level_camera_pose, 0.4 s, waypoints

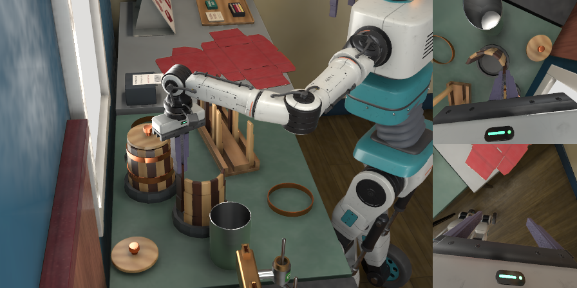R 463 809 2024, 0 100 0, 62 0 78, 128. L -92 928 1218, 0 100 0, -82 0 -58, 7. Base. Camera 1130, 0 57 82, 100 0 0
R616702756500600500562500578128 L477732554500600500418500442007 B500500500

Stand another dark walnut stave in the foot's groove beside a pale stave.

L479735553500600500418500443000
